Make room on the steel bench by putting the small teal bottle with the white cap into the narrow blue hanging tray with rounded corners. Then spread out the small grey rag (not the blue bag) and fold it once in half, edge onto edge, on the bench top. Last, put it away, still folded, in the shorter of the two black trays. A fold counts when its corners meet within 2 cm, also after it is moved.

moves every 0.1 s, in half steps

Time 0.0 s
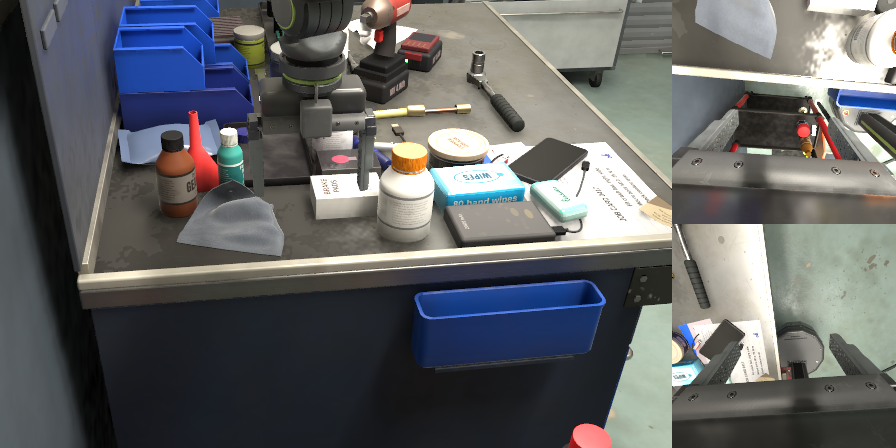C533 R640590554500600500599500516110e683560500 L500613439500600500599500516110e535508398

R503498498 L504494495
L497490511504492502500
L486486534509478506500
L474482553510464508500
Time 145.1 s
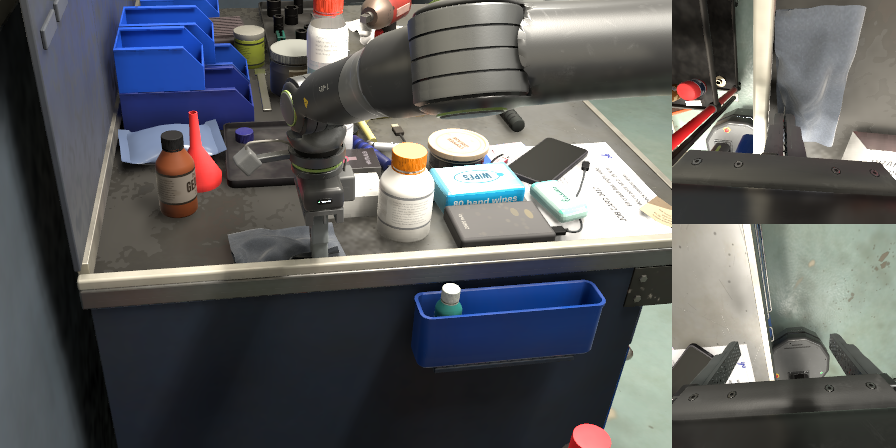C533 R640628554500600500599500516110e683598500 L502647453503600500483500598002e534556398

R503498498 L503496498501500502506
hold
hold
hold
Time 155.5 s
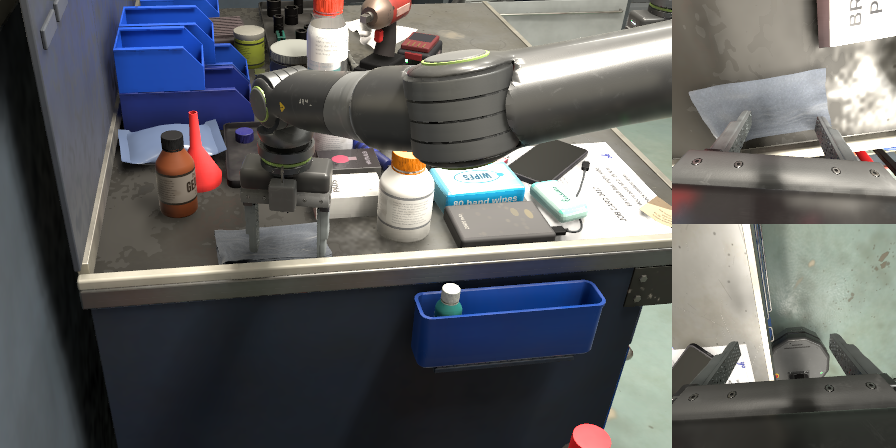C533 R640628554500600500599500516110e683598500 L490647456500600500600500491078e534570401

L471502506
L473498505500502500500
L483480503
L497460502501496502500
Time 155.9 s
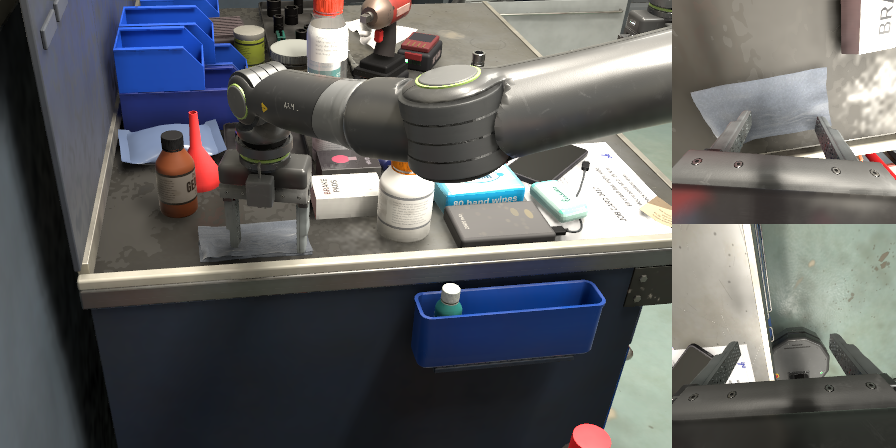C533 R640628554500600500599500516110e683598500 L484646458501600500599499488078e534574406

L503454501502476503500
L503460501502454503503
L504470502504444502500
L503478505504442502505
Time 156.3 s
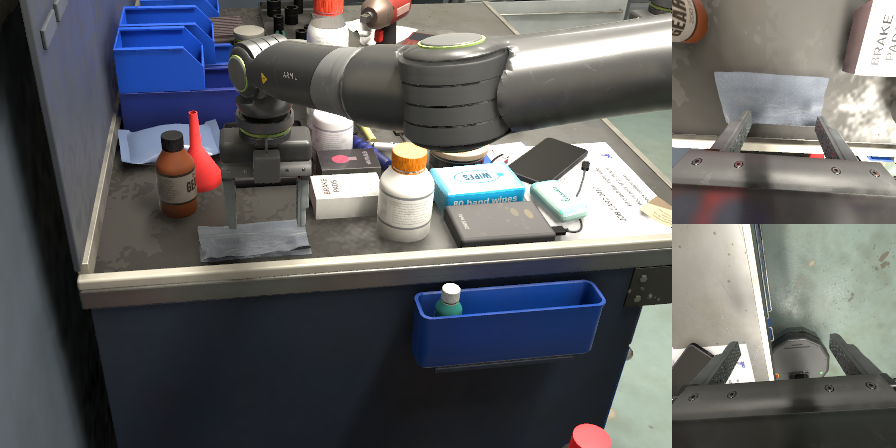C533 R641628554500600500599500516110e683598500 L484638459499600502598501517078e533566404

L501480506504442502500
L500478504504442502503
L502478503506440501500
L504480502506440501500
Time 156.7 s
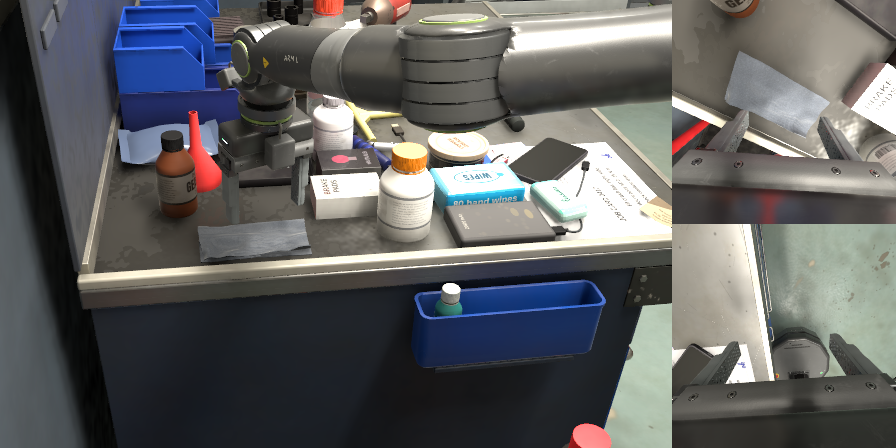C533 R640628554500600500599500516110e683598500 L484635461497600503584501554085e533561404

L503480501503442501500
L501484502503442501503
L502486503501442502500
L502488503501442502500
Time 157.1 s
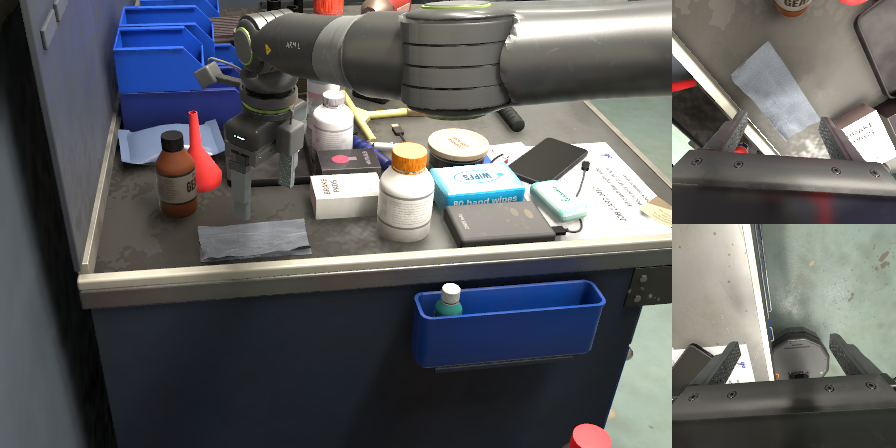C533 R640628554500600500599500516110e683598500 L484631462494600503547500588088e532559405

L503488501500442500500
L502490499500442500504
L502492499500444500500
L503494498500452500500
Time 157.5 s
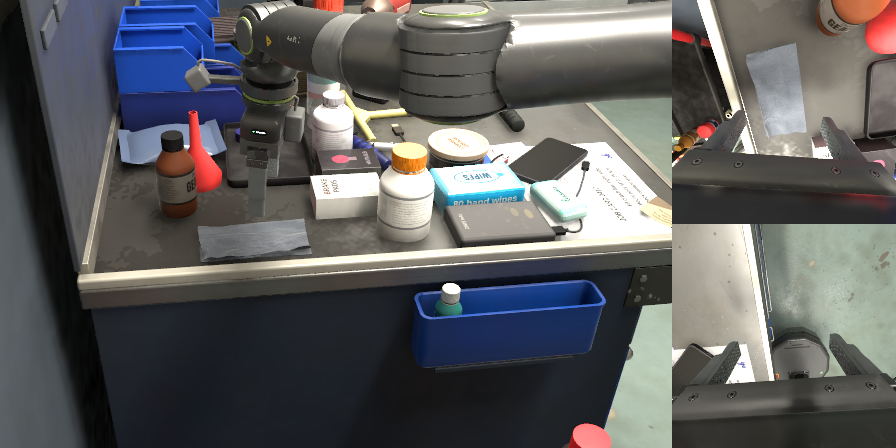C533 R640628554500600500599500516110e683598500 L483630463493600500509500600092e532561406

L503494498501470502500
hold
hold
hold
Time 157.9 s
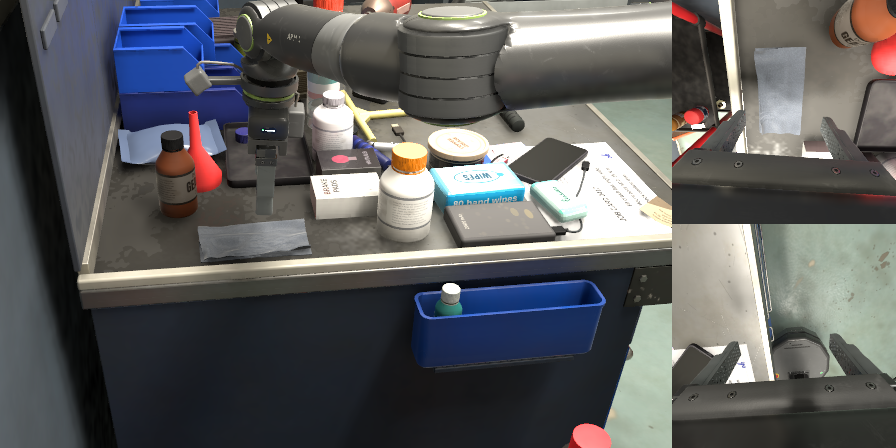C533 R640628554500600500599500516110e683598500 L483629463493600499491500600092e532561406

L495522491497496518500
L485548488495492538500
L484560486497492542500
L486558490498494534500
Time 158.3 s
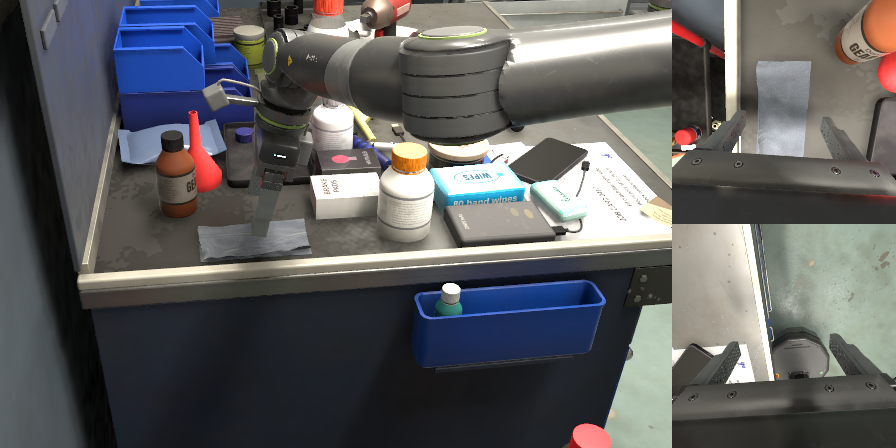C533 R640628554500600500599500516110e683598500 L480638462472596496486500599092e533566403

L494548494498496520500
L501536497498500508495
L503518498499500503500
hold
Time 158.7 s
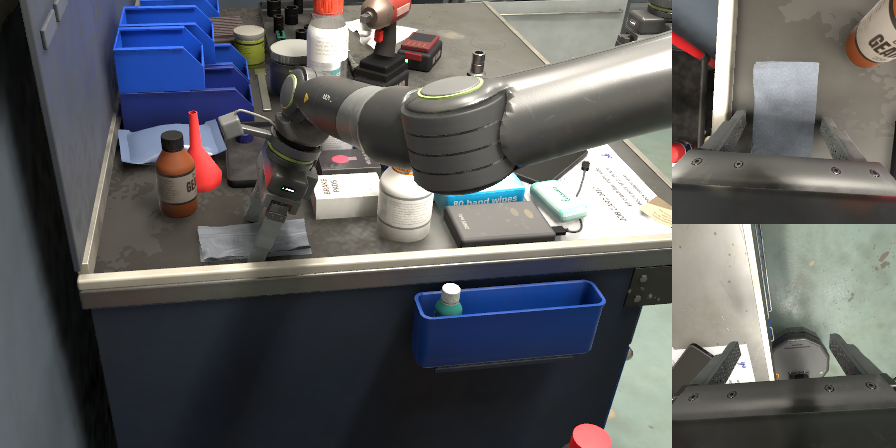C533 R640628554500600500599500516110e683598500 L479647461463593494485500599092e535576402

hold
L502500496500500500495
hold
L501500497500500500495
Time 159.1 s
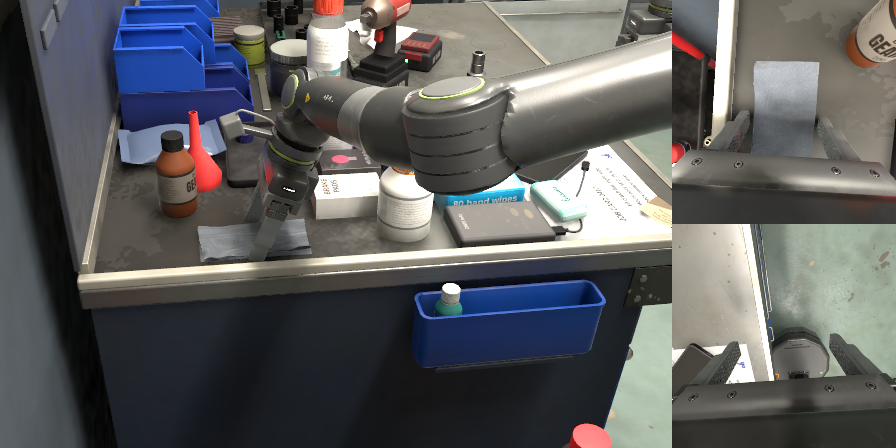C533 R640628554500600500599500516110e683598500 L479647461463593494485500599083e535576403

hold
L502500496500500500495
hold
L502500496500500500495
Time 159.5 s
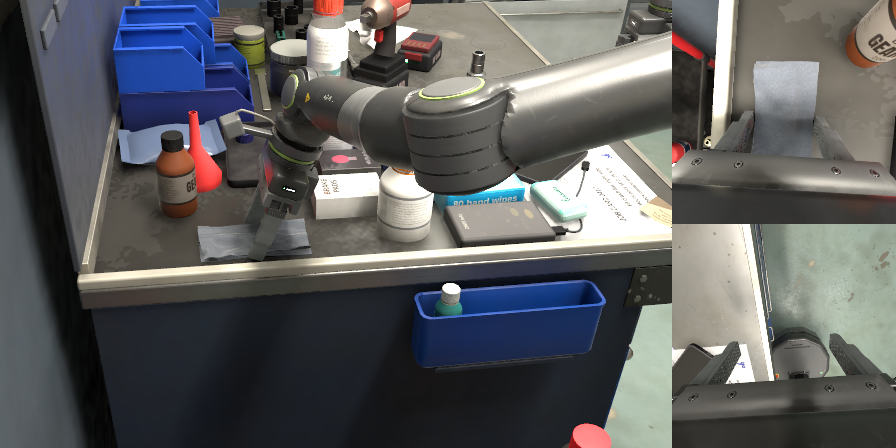C533 R640628554500600500599500516110e683598500 L479647461463593494485500599074e535577403

hold
L502500496500500500495
hold
L502500496502500499495
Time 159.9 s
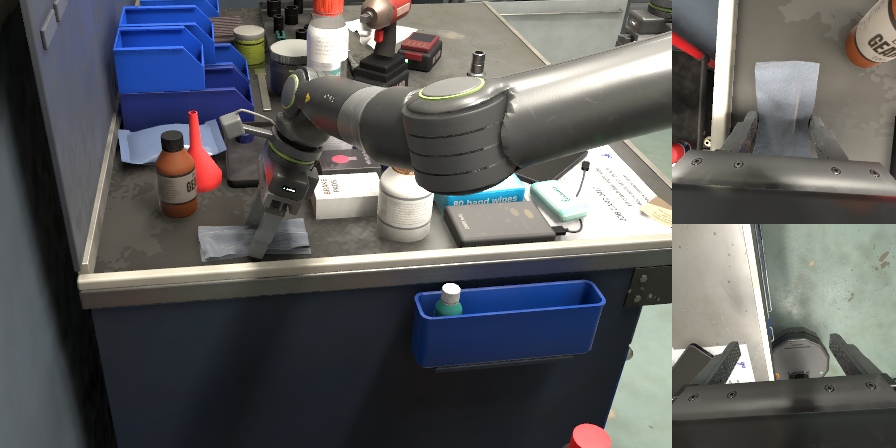C533 R640628554500600500599500516110e683598500 L479647461462593494485500599064e535577403

hold
L501500497500500500495
hold
L502500499500500500495
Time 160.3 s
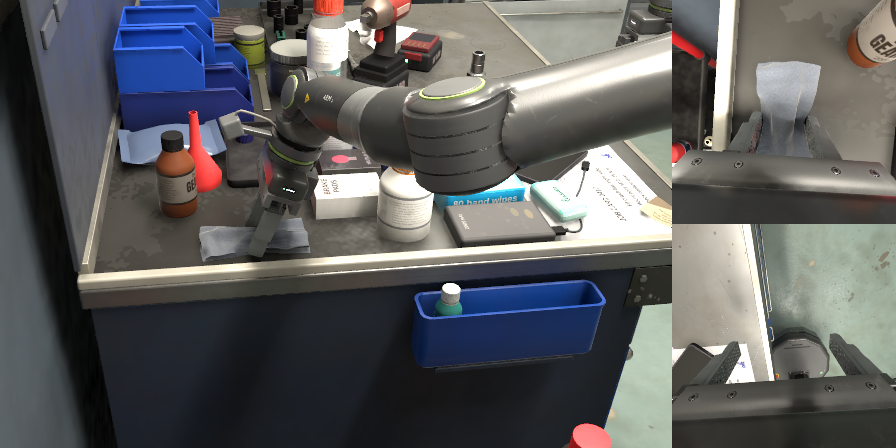C533 R640628554500600500599500516110e683598500 L479647461463593494485500599054e535576403

hold
L501500497500500500495
hold
L502500496
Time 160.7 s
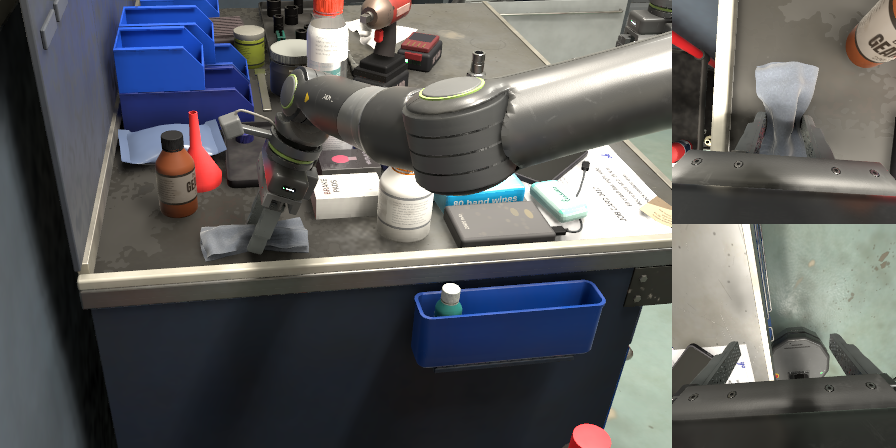C533 R641628554500600500599500516110e683598500 L479647461463593494485500599043e535577403

hold
L502500496500500500495
hold
L502500496500500500495
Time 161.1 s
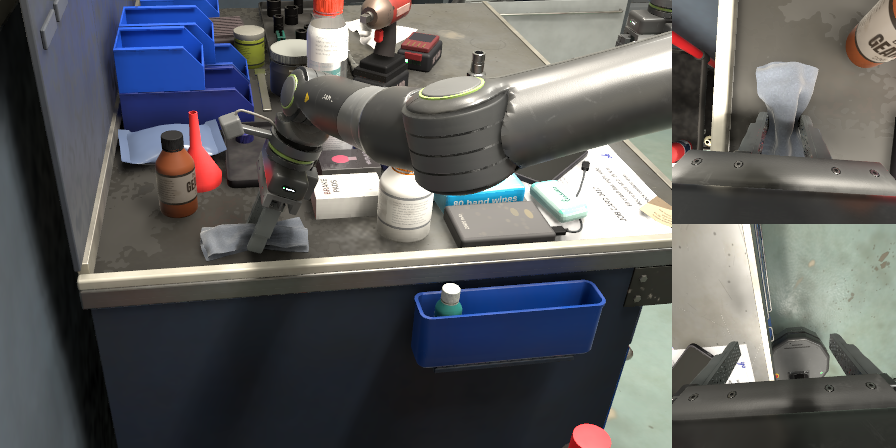C533 R640628554500600500599500516110e683598500 L479647461463593494485500599034e535577403

hold
L502500496500500500495
hold
L502500496500500500497
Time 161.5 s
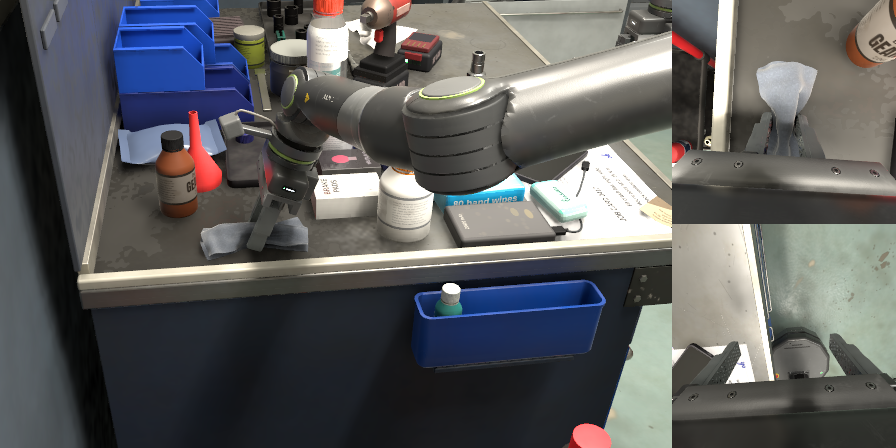C533 R640628554500600500599500516110e683598500 L479647461463593494485500599027e535576403

hold
L501500497500500500495
hold
L501500497500500500495
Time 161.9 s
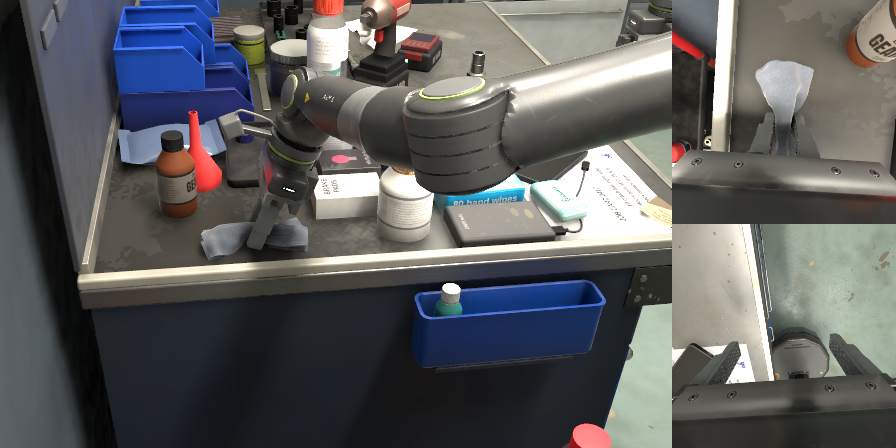C533 R640628554500600500599500516110e683598500 L479647461463593494485500599022e535577403

hold
L502500496500500500495
hold
L502500496500500500497
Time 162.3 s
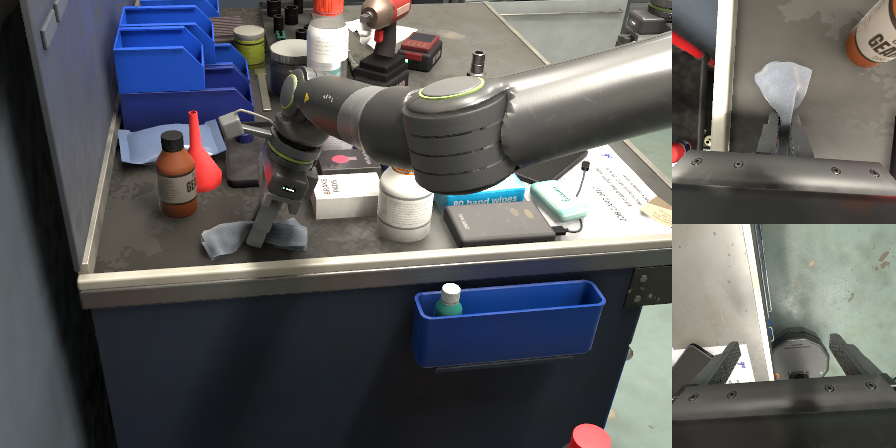C533 R640628554500600500599500516110e683598500 L479647462463593494485500599010e535577403

hold
L502496496
L501480497
L500462500
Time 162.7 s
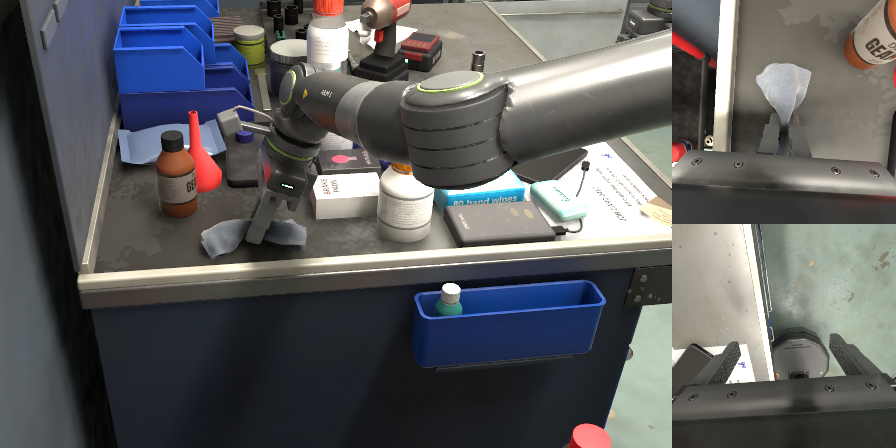C533 R640628554500600500599500516110e683598500 L479646461463593494485500599010e535575403

L504450502
L504446502501500502503
L501448502500500500503
L501456502500500500503
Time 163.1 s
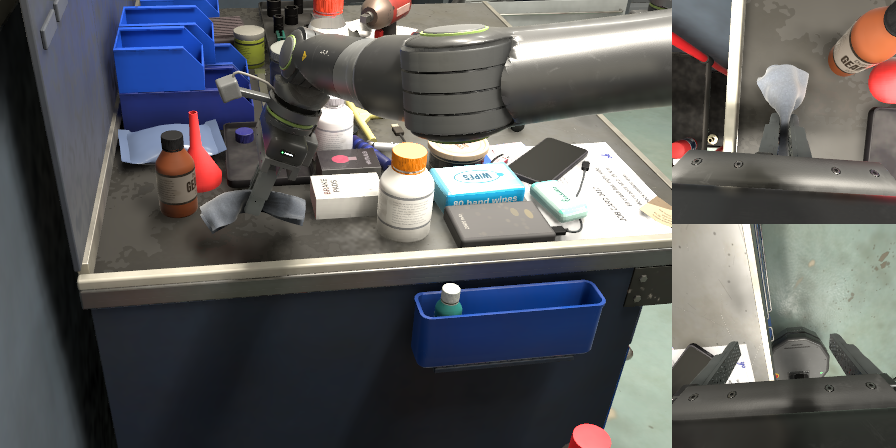C533 R640628554500600500599500516110e683598500 L479635463463593494485500599010e533564403

L502474499500500500503
L502490496500500500497
L504496495
hold
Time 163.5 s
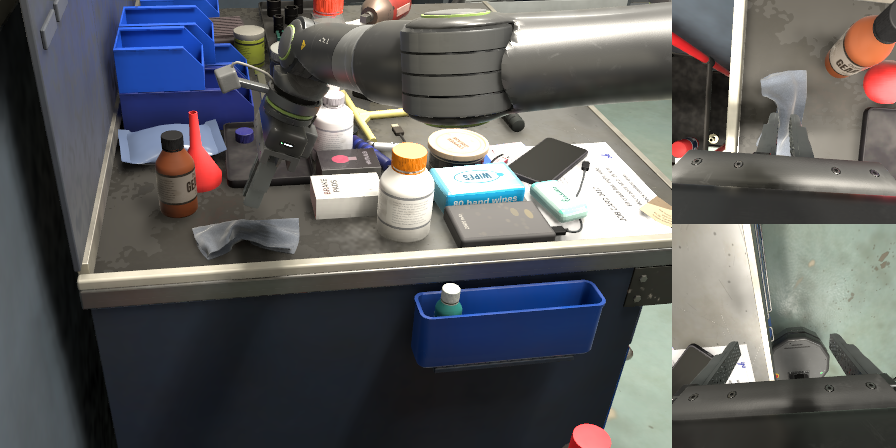C533 R640628554500600500599500516110e683598500 L479632463463593494485500599013e533561403

hold
hold
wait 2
L501500494500500500515
L498504492501500502527
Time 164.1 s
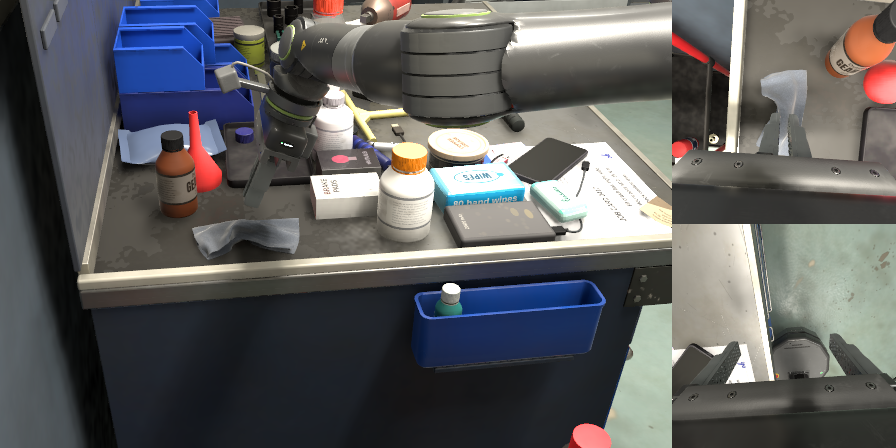C533 R640628554500600500599500516110e683598500 L479632463463593494485500599009e533561403

L496506490
L496506490
L499512494
L502520496
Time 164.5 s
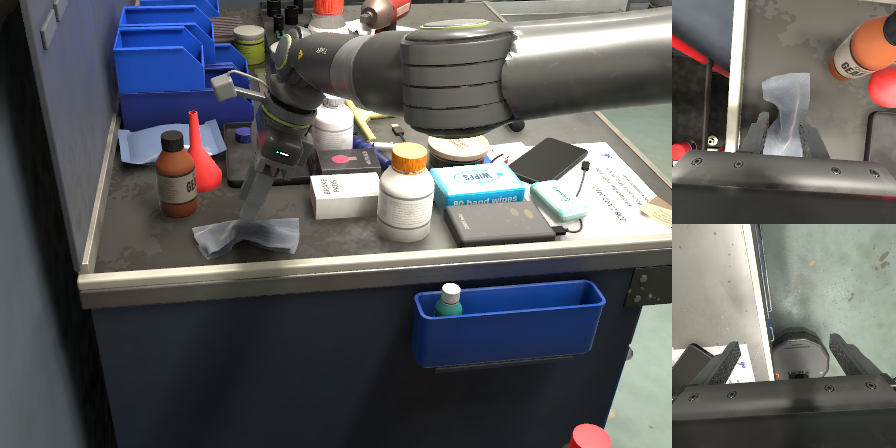C533 R640628554500600500599500516110e683598500 L477635462463593494485500599036e533564403

L504526495
L502524496500500500500
L503524498
L503524498
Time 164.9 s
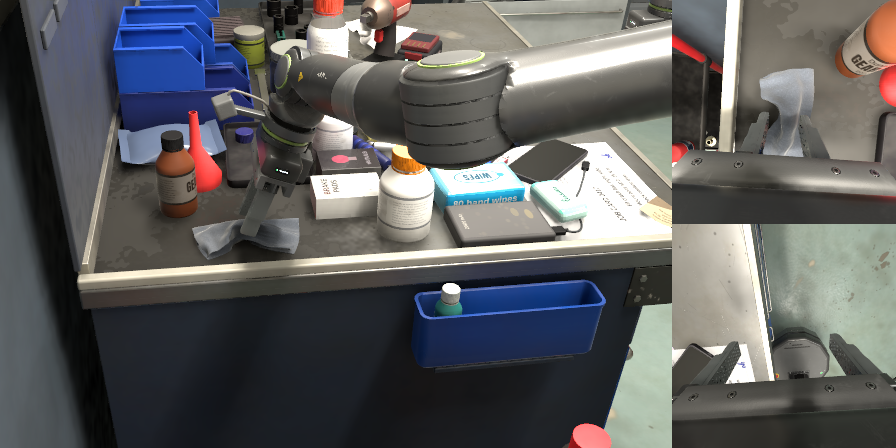C533 R640628554500600500599500516110e683598500 L477641462463593494485500599036e534571403

L502524496
L503522498
L503514498
hold
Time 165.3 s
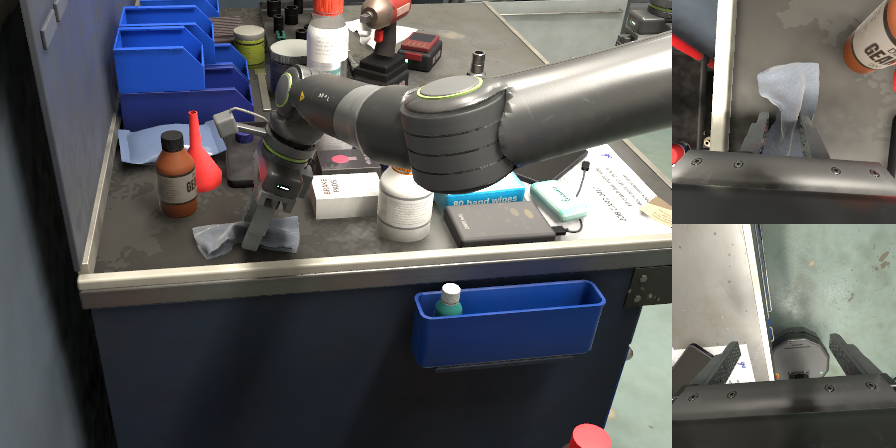C533 R640628554500600500599500516110e683598500 L477646462463593494485500599036e535577403

hold
L502498496500500500495
hold
hold
hold
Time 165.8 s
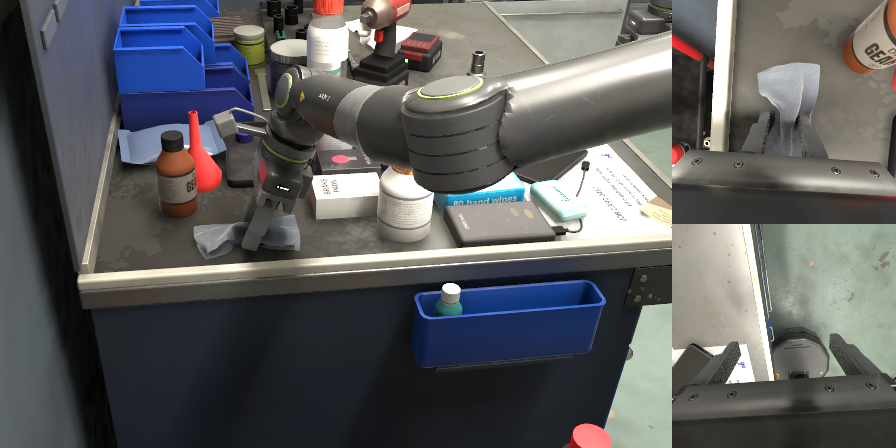C533 R640628554500600500599500516110e683598500 L477646462463593495485500599032e535577403

L503498498500500500495
hold
L502498496500500500497
hold
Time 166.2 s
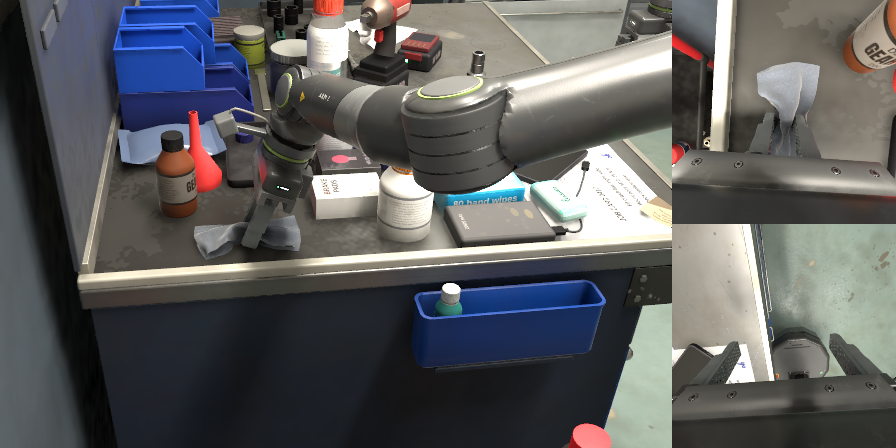C533 R640628554500600500599500516110e683598500 L477646462463593495485500599024e535577403

hold
L503498498500500500495
hold
L503498498500500500495
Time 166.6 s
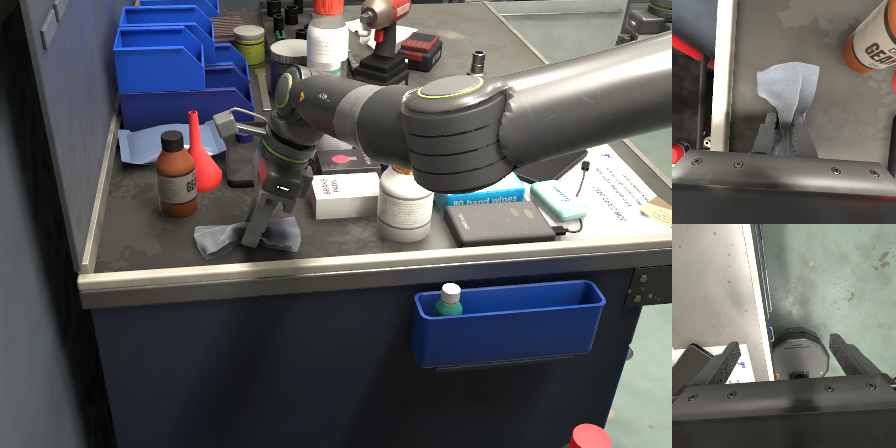C533 R640628554500600500599500516110e683598500 L477646462463593495485500599019e535576403

hold
L501498497500500500497
hold
hold
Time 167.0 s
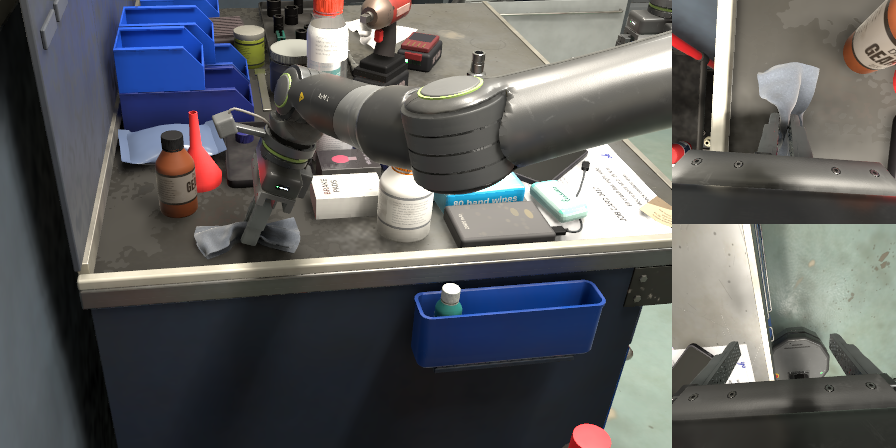C533 R640628554500600500599500516110e683598500 L477646462463593495485500599011e535577403

L503498498500500500497
hold
L503498498501500502497
hold
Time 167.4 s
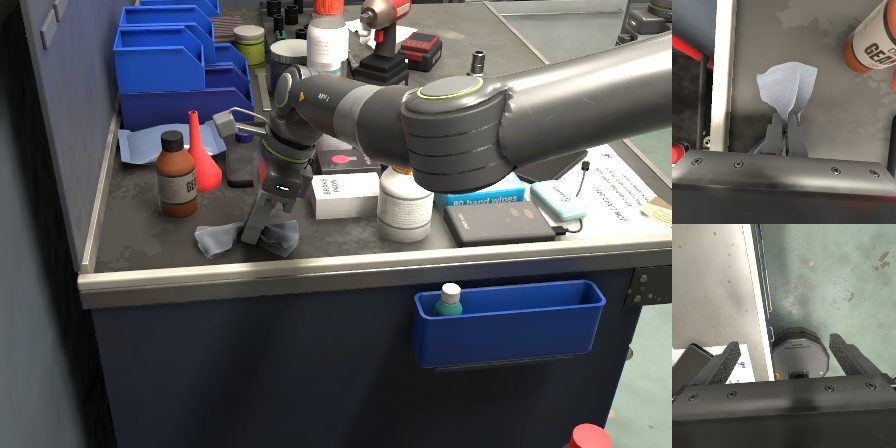C533 R640628554500600500599500516110e683598500 L477646462463593495485500599004e535577403

L502496496
L501478497
L502460499
L503450501500500500505
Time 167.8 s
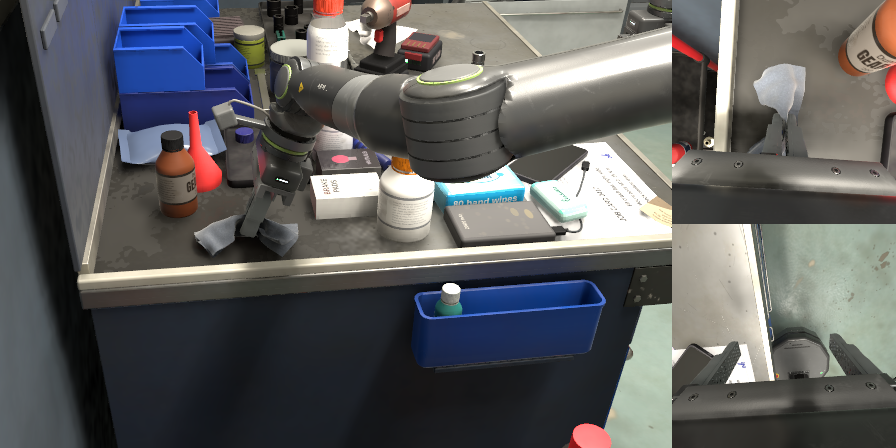C533 R640628554500600500599500516110e683598500 L477642462463593495485499599004e534572403

L503448501
L502448499
L503454498
L503470498
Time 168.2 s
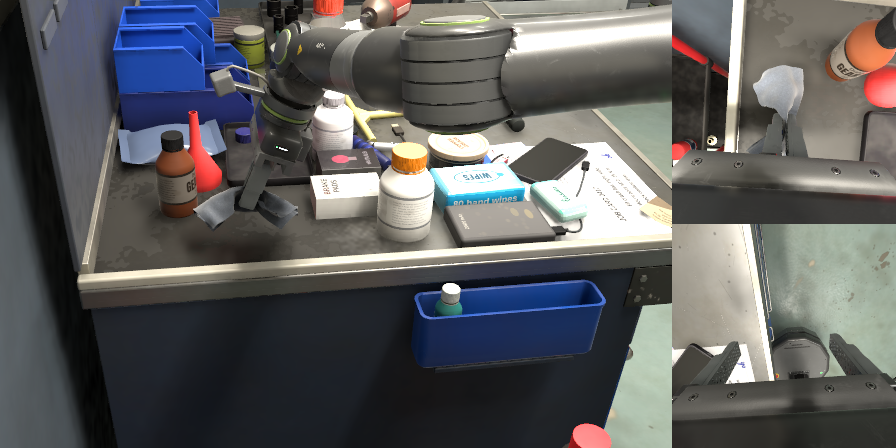C533 R640628554500600500599500516110e683598500 L477632462463593495485500599004e533561403

hold
hold
hold
hold
hold
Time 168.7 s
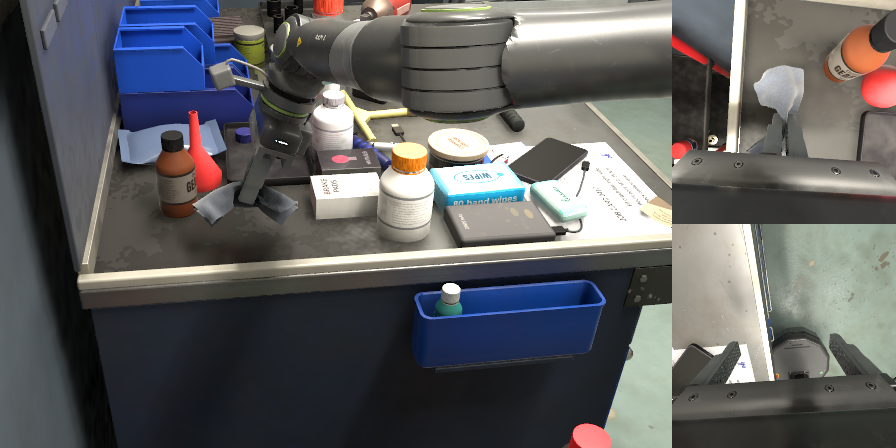C533 R640628554500600500599500516110e683598500 L477631463463593495485500599004e533559403

L505494523501524502500
L505492551504548502500
L507490564505558504500
L506490567506562506500
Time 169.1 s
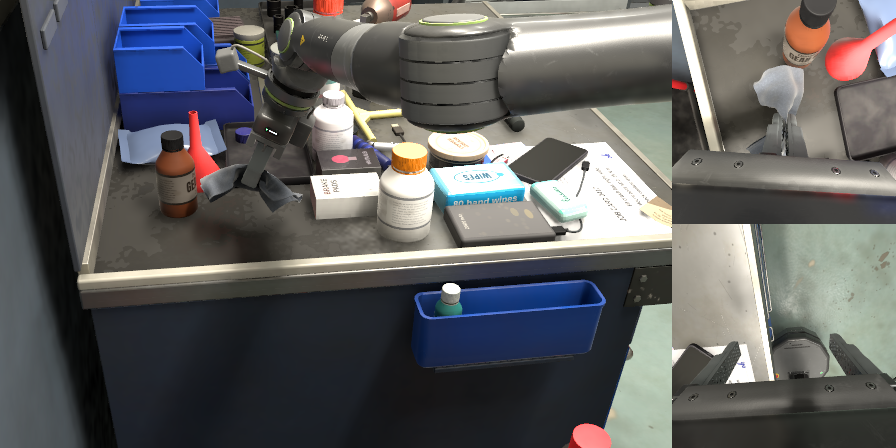C533 R640628554500600500599500516110e683598500 L478630474462592510520497598004e533562405

L506492567508562505500
L508494566508562505500
L510494566508564505500
L512496565509564504500
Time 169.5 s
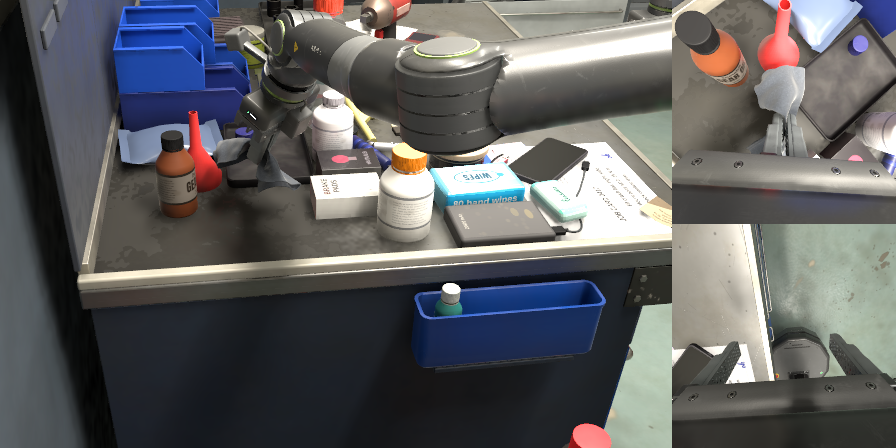C533 R640628554500600500599500516110e683598500 L479629490470590532564494577004e533569408

L514498564509562504500
L515498563509562504500
L516500561511562503500
L516502561511562503500
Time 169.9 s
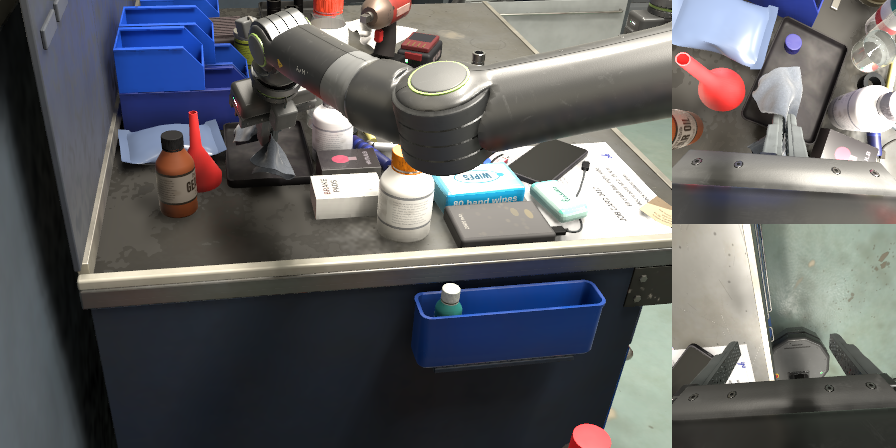C533 R640628554500600500599500516110e683598500 L481630503486587548589490544004e534579417

L516504561511562503500
L517506558511562503500
L519518550509552504500
L521534539507538503500
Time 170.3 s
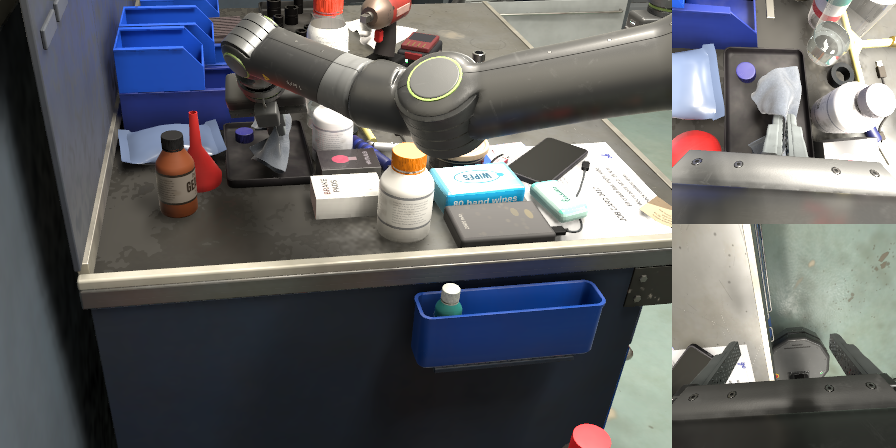C533 R640628555500600500599500516110e683598500 L484634517510582556599489497004e537585438

L520540521504520502500
L514540508501506502500
L508534498
L508526498
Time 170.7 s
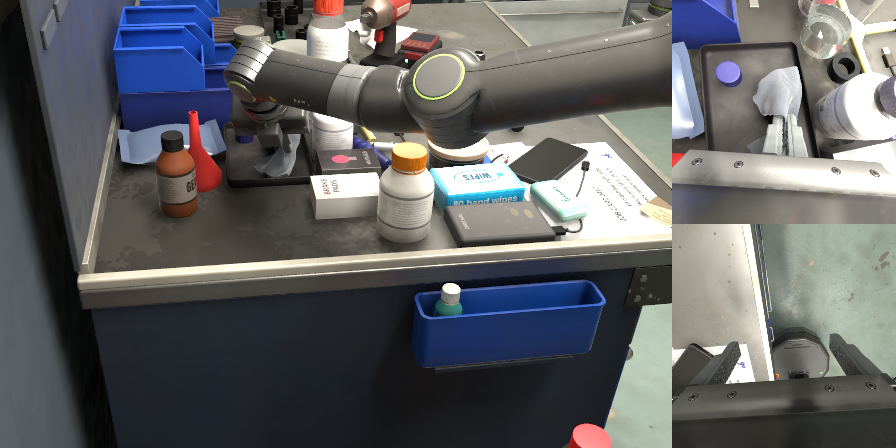C533 R640628554500600500599500516110e683598499 L486643520513581557599490491004e540587447

L505514497
hold
hold
hold
hold
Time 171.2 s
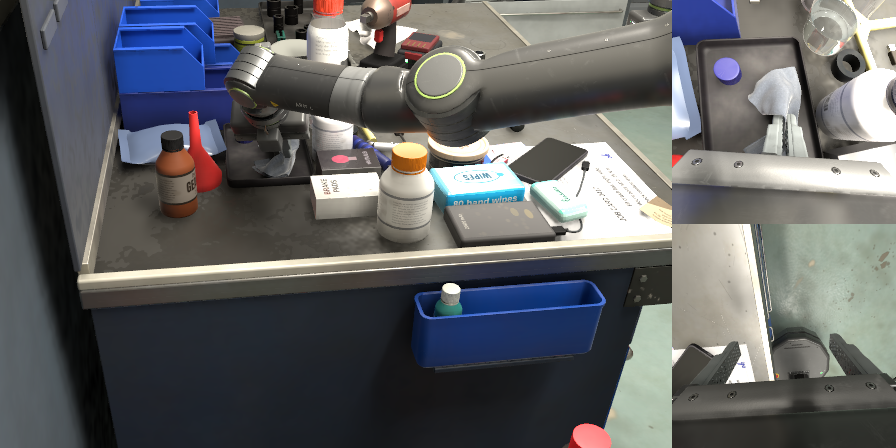C533 R640628554500600500599500516110e683598500 L486644520513581557599490492004e540587449

hold
hold
L509494495
hold
hold
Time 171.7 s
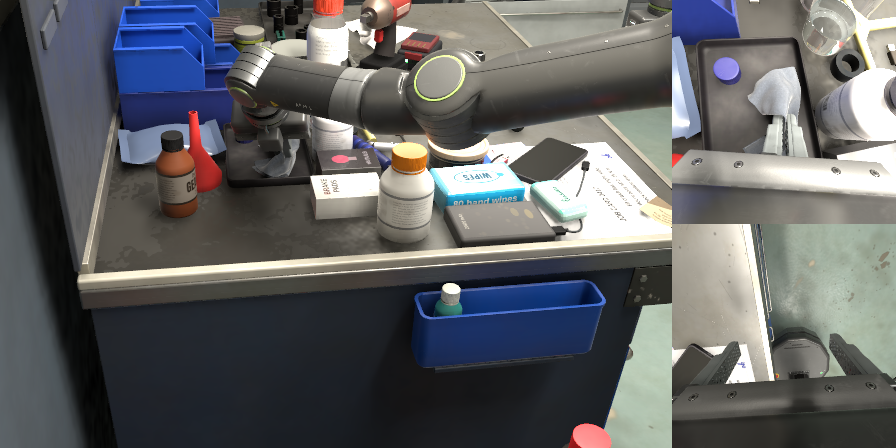C533 R640628554500600500599500516110e683598500 L486644520513581557599490492004e540588448

hold
L507496496500500500510
L507496496500500500509
hold
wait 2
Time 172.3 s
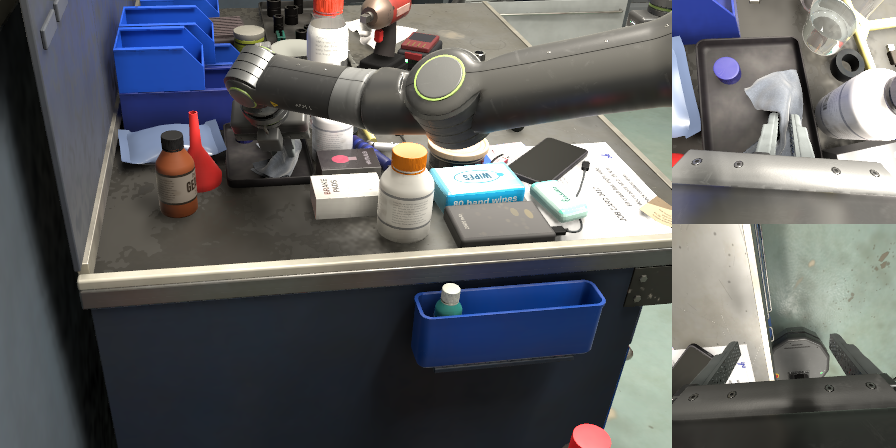C533 R640628554500600500599500516110e683598500 L486644520513581557599490492014e540587448

hold
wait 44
L507496496500500500512
hold
hold
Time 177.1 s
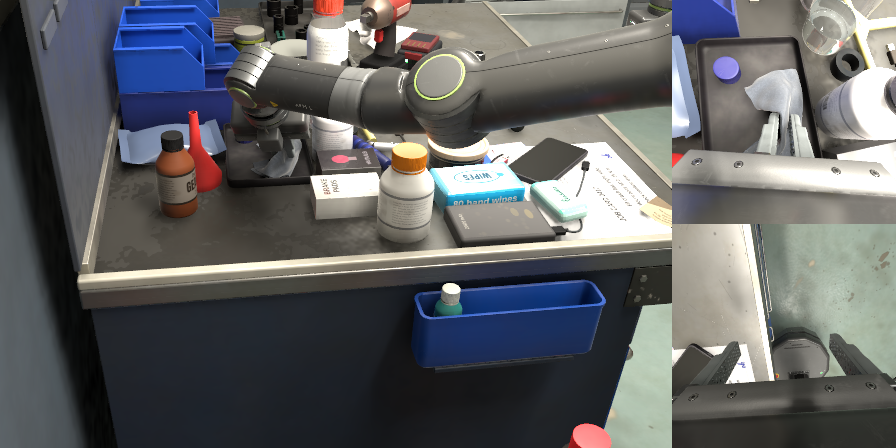C533 R640628554500600500599500516110e683598500 L486644519513581556599489492013e540587448

hold
hold
hold
L507492496
L506476494
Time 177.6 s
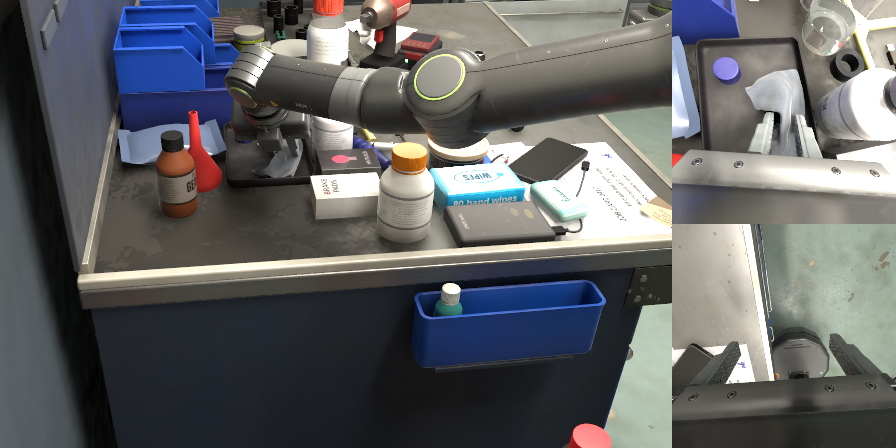C533 R640628554500600500599500516110e683598500 L486644520513581556599490492025e540587448

L502458492501500502508
L499446491495498503500
L494440494489496505531
L486444499479492511500
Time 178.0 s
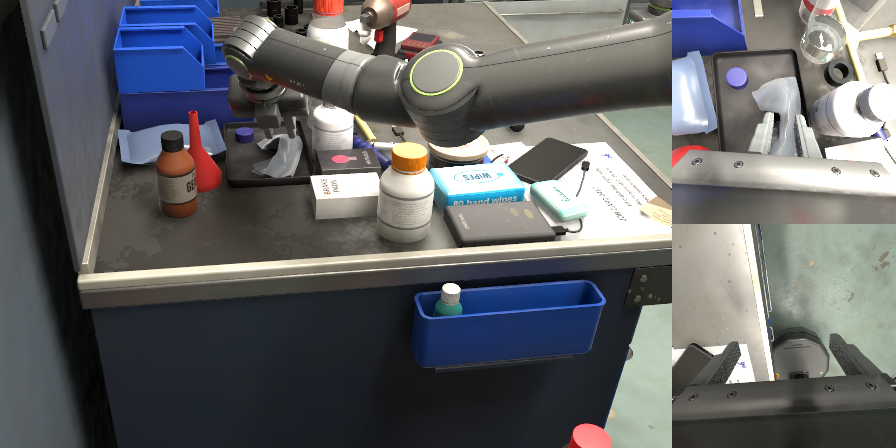C533 R640628554500600500599500516110e683598500 L485634519511584553599491493025e538584445

L480450505470486516500
L488468503479490511500
L501488497
hold
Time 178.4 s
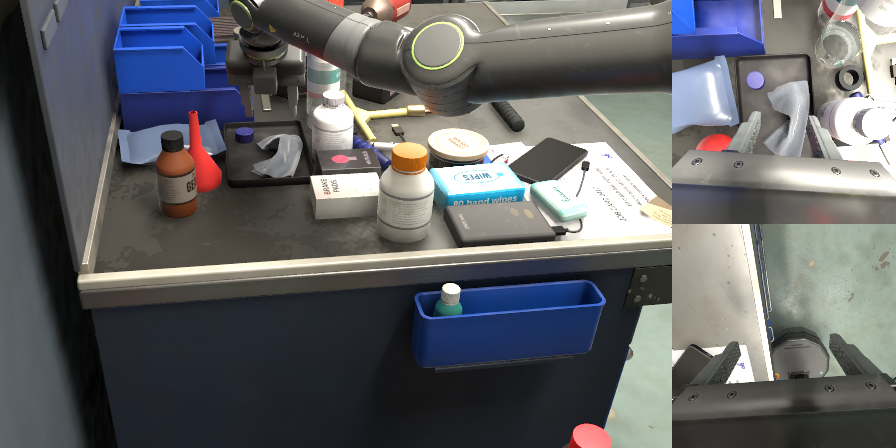C533 R641628555500600500599500516110e683598500 L482627520501591540600498501056e539579451

hold
hold
hold
hold
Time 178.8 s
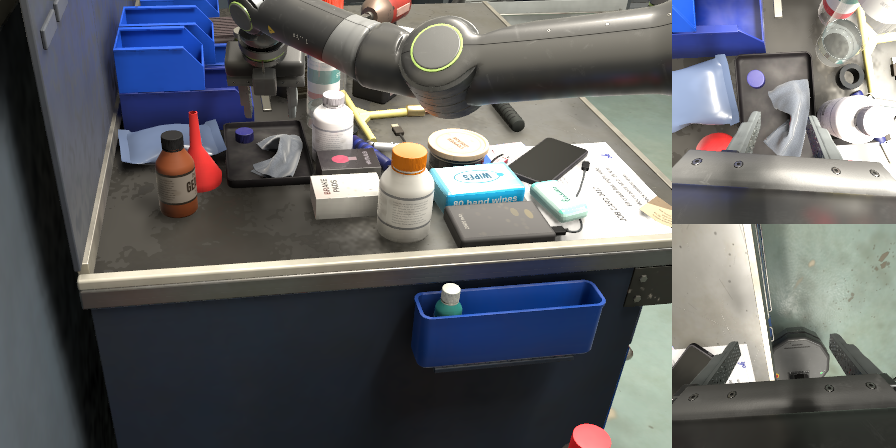C533 R640628554500600500599500516110e683598500 L481627520501591541600498501056e539579451

hold
hold
L505498497
hold
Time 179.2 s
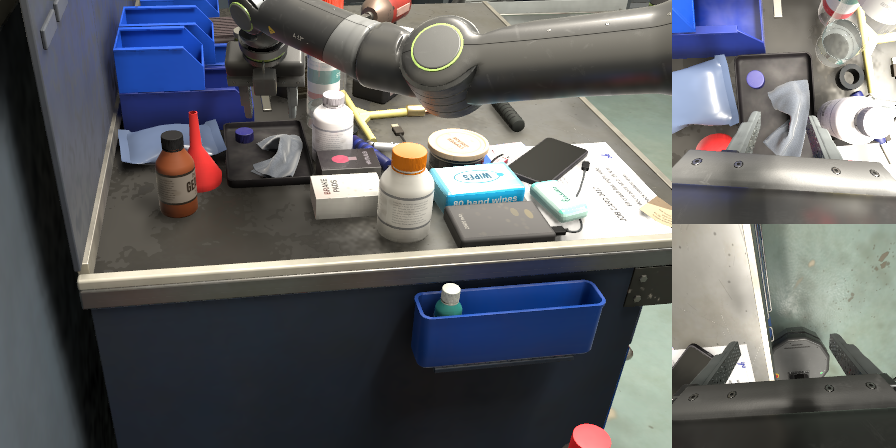C533 R640628554500600500599500516110e683598500 L481627520502591541600498500056e539579451

hold
hold
L504496495494518513500
L503496493488536526500
L500496493484544531500
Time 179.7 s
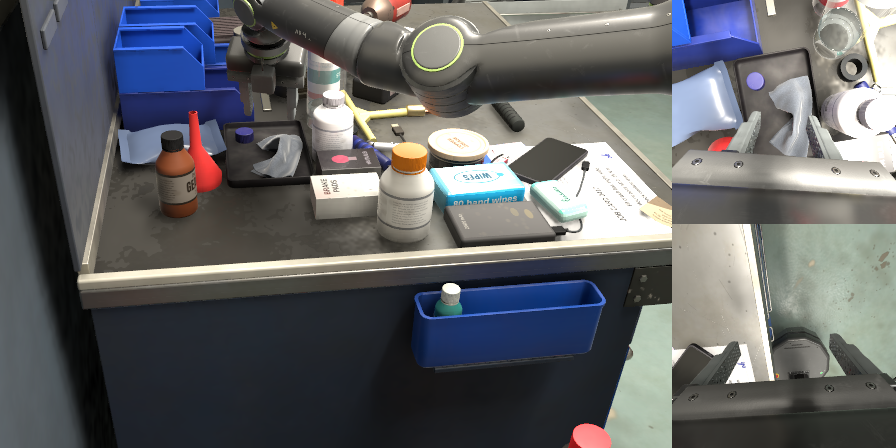C533 R640628554500600500599500516110e683598500 L481627520498593536599508487056e539580452

L500498493485546533500
L500496493485546533500
L498498492482546532500
L497498495481548530500
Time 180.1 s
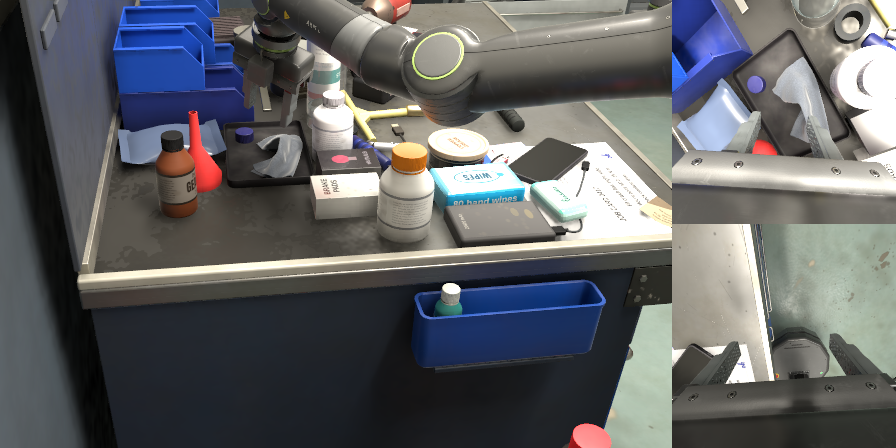C533 R640628554500600500599500516110e683598500 L480627519486595527583526451056e539582451

L498500497481550526500
L498502497479550523500
L498504497476550522503
L497508499474550518500
